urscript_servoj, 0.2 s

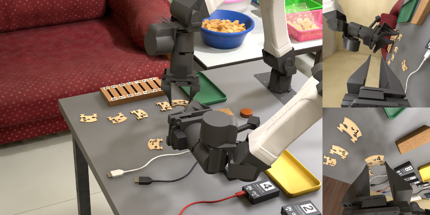R joints 12 18 95 59 78 -54, 412 -226 65, 9 23 -97, -92 40 1, 45. L joints 26 43 101 -58 27 92, 439 -73 141, 2 -100 3, 2 -2 -100, 28. Camera 890 872 797, -31 -79 -53, -94 35 2
servoj([0.2071, 0.3171, 1.6605, 1.0251, 1.3631, -0.9372]) # right
rq_move(102) # right
servoj([0.4476, 0.7508, 1.7708, -1.0063, 0.4714, 1.5990]) # left
rq_move(160) # left

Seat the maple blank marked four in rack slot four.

servoj([0.2228, 0.2757, 1.5411, 1.1692, 1.3631, -1.0198]) # right
rq_move(110) # right
servoj([0.4864, 0.7881, 1.7369, -1.0054, 0.5288, 1.5951]) # left
